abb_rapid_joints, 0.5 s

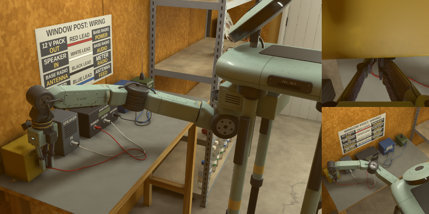R joints -24 103 -86 52 -86 100 70, 657 515 903, 7 1 -100, 12 -99 0, 11. Torso joints 575. Base. Camera -191 1105 1531, 50 -77 -39, -83 -55 3
MoveAbsJ [-24.4,102.8,-86.1,52.2,-86.1,99.7,70.3], vmax, fine, tool0;
g_MoveTo 10.9;
Set_torso [574.9];
Set_base [0.0,0.0,0.0];

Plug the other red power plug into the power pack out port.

MoveAbsJ [-23.9,102.8,-86.0,53.1,-86.1,99.5,70.7], vmax, fine, tool0;
g_MoveTo 24.1;
Set_base [0.1,0.0,0.0];
